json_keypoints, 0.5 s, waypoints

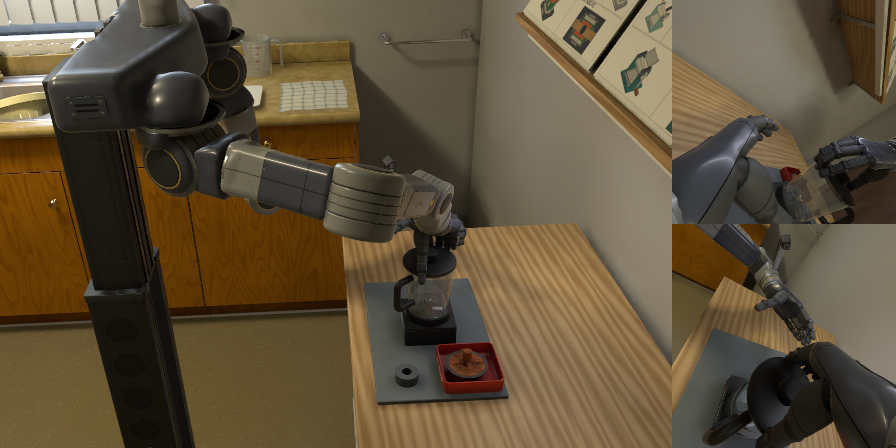R 477 -26 176, 0 0 -100, 34 94 0, 96, tips 15 -10 124, 21 105 124, 4 101 125, -13 99 122, -27 95 107. L 502 126 152, -13 -99 0, -99 13 0, 96, tips 15 25 116, 21 -119 116, 4 -119 117, -13 -120 114, -28 -116 93. Base. Camera 273 -1165 929, 2 87 -50, 100 -5 -4
{"right": {"points": [477.8, -26.3, 295.9, 457.4, -80.8, 176.0, 497.1, 28.2, 175.8], "thumb": [15.3, -10.0, 123.6], "index": [21.3, 104.8, 124.4], "middle": [3.7, 101.2, 125.2], "ring": [-12.8, 98.5, 122.1], "little": [-27.3, 95.2, 106.8]}, "left": {"points": [518.0, 245.2, 151.4, 444.7, 133.9, 151.9, 559.6, 118.6, 151.7], "thumb": [14.8, 24.9, 115.5], "index": [21.5, -119.0, 115.9], "middle": [4.4, -119.4, 117.2], "ring": [-12.7, -119.7, 113.9], "little": [-28.3, -116.3, 93.1]}, "base": [0.0, 0.0, 0.000]}

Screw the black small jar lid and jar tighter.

{"right": {"points": [477.4, -23.2, 293.2, 444.3, -63.5, 173.5, 509.2, 16.3, 172.9], "thumb": [15.4, 25.6, 126.8], "index": [19.6, 84.7, 128.2], "middle": [4.0, 88.8, 125.3], "ring": [-12.6, 96.0, 122.6], "little": [-28.0, 98.0, 105.5]}, "left": {"points": [518.4, 246.0, 151.0, 445.1, 134.7, 151.7, 560.1, 119.4, 151.5], "thumb": [14.9, 25.1, 115.4], "index": [21.5, -119.2, 115.5], "ring": [-12.6, -119.2, 113.5], "little": [-28.2, -116.3, 93.2]}, "base": [0.1, 0.0, 0.000]}
